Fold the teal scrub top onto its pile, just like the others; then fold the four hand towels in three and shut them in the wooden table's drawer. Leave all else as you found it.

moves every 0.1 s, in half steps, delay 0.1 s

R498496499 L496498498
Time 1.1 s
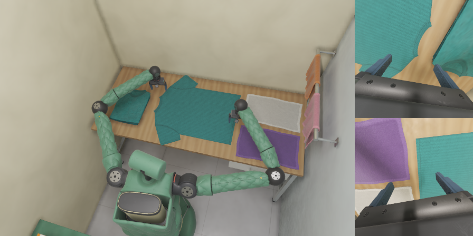C557 R576926509500600500401500514110e616899392 L424926597500600500401500514110e319890528

R497496501500502500500 L500498500
R498498504500504500497 L504498502501500498497
R500500513500508500500 L508502507503500499500
R501502523500512500495 L511504513504502500496
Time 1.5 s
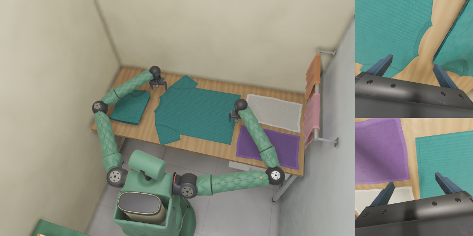C557 R576927512500600500402500518102e616898393 L425927598500600501401500514103e320890529

R502506533500518500500 L519506520505502498500
R505508541500524500495 L523508524508502498496
R504510550501528498500 L529512530510502499500
R505510557501532498494e486460554 L534512534511502497495
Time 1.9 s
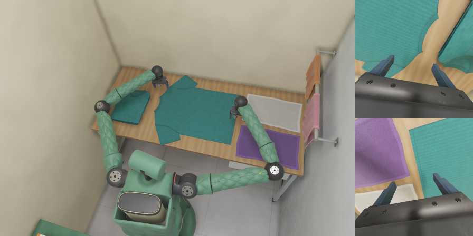C557 R577929520500600500406500534097e614893400 L430929604501600506401500516099e325891531

R506512560500534500500e485468565 L537512536511502497500
R507510563502536501495e487482566 L537512536511502497495
R507514563503534499500e486486567 L536512538511502497500
R507512563501534498495 L537514536511504497496
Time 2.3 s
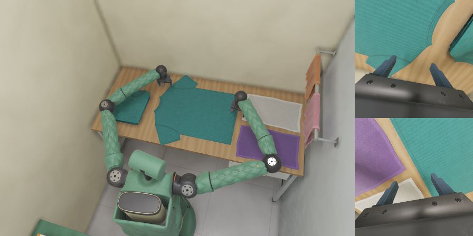C557 R579933534500600500418500557086e611888412 L439933613503599513401501517089e333893533

R507510563501536498500 L537514536513504498500
R505510562503536499494 L535514535513502498495e553512511
R505512562502534501500 L537510536511502497500e556512510
R507512563500534500495 L537510536511504497495e558518511
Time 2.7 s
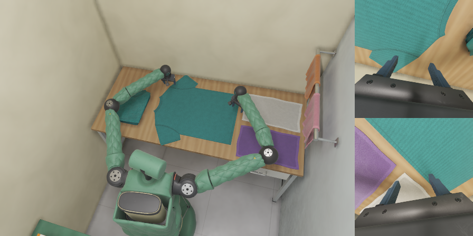C557 R581937550500600499439500579070e607884424 L448937622505597522402501520075e342894535

R508512561501534498500 L535514535511502497500e556522510
R505510562501534498494 L537514536511502497496e560518508
R507510563501534498500 L537512536513502498500
R507512563503536499495e474514577 L537510536513504498495
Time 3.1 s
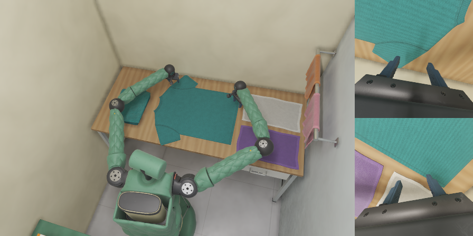C557 R582940565500600499461501592059e602881437 L457940631507595530402500522066e351896537

R508512561502536501500e474520577 L537512536511504497500
R508514561500534500494 L540512535512502495495
R507512563501534498500 L537512536514502496500
R505512562501534498495 L534510537513502498496
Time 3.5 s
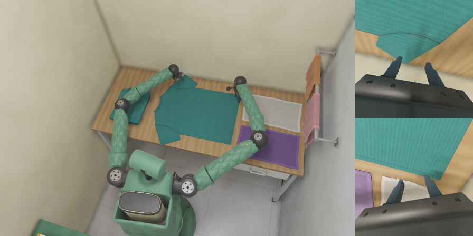C557 R584943577500600499484501599053e596883450 L464943639510593536403501524061e360899538

R505510562501536498500 L535512535511502497500
R508512561501536498495 L538512535511504497496
R506510560503532499500e451512581 L536512534511504497500
R505508553503528499500 L531508531510502499500
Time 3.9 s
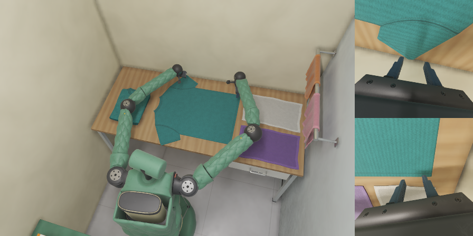C557 R586947592500600500512500599043e588884463 L474947648512589544403500526053e371903538

R502506542500524500500 L523506524510502499500
R502504533500520500497 L520504518508502498497
R501500523501514498500 L512502511
R500500512501508498500 L508498507503500499500
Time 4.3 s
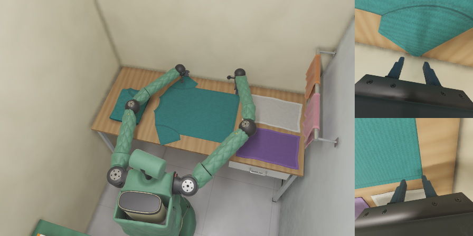C557 R587949599500600499525501597040e582885471 L477949652513587547404500527050e377905538

R500498504501504498500 L504496502
hold
R496494498
hold
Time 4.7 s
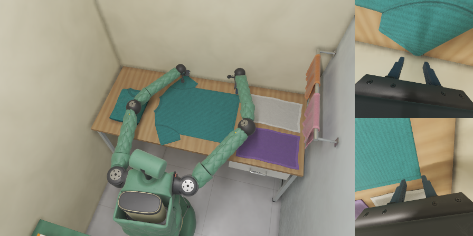C557 R587949600500600500527500596040e581885472 L478949653513587548404500527050e378905538

hold
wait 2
R496492495 L496494495
L496492495
hold
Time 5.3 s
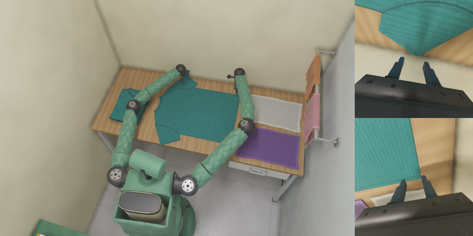C557 R586948600501600500527500596040e582885472 L478949653513587548404500527050e378905538

L497496496
hold
hold
R499500497 L498502499
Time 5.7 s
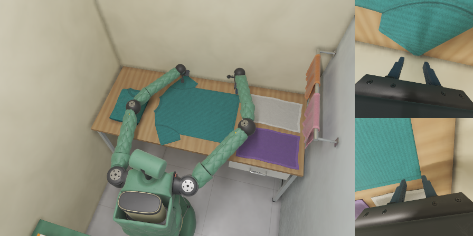C557 R586948600500600500527500596040e582885472 L478949652513587548404500527050e378905538

R500508496 L498508499
R503518495 L499518502
R504528493 L501526507e542524494
R506534494 L501532507e544530494
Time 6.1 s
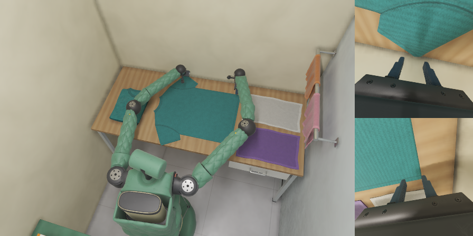C557 R587952599500600500527500596040e583887471 L478952653513587548404500527050e379907538

R507536492 L501532507e544534494
R505534491 L499532506e543540496
R505532491 L499532506e546542495
R506532494 L502534505e549542493
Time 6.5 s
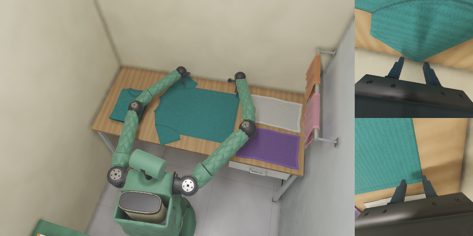C557 R589961598500600500527500596040e584890471 L479960656513587548404500527050e382911538

R506534494 L502532505e550536491
R504528493e488528521 L500524504
R503516495 L498512504
R499500497 L498502499
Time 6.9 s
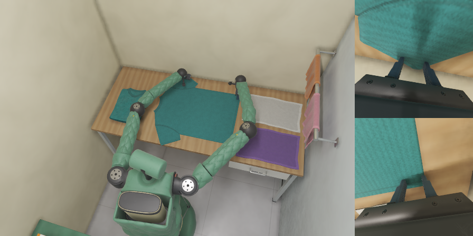C557 R590968598500600500527500596040e585892470 L479967658513587548404500527050e385914537

R497502496 L496502498
hold
hold
R497500496500500500495 L497500496500500500494
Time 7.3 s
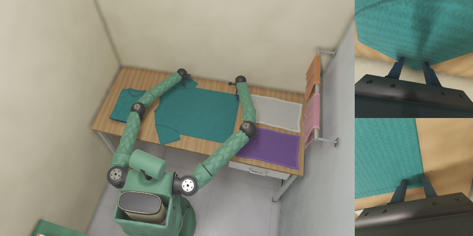C557 R590968597500600500527500596040e585893471 L479967658513587548404500527050e385914537

R498500495500500500490 L497500496500500500490
R497500494 L499500497500500500490
R498500492500500500490 L499500497500500500490
R498500492500500500494 L499500497500500500490
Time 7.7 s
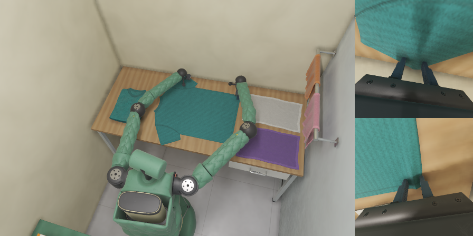C557 R590968596500600500527500596026e585893470 L479967658513587548404500527040e385914537

R497500494500500500492 L497500496500500500490
R497500494 L497500496500500500490
R497500494501500498496 L497500496500500500490
R496500491 L499500497500500500496
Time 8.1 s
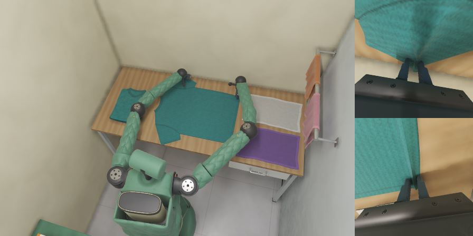C557 R590968596500600499527500596015e586892469 L479967658513587548404500527020e385914537

R498500492500500500495 L499500497500500500490
R498500492
R498500492500502500497 L496500498500500500497
R498500492
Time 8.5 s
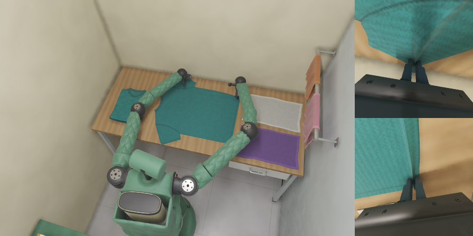C557 R590968595500600500527500596005e587892468 L479967658513587548404500527006e385914537

R496500491500500500500 L497500496500500500495
hold
R497500494
R497500494
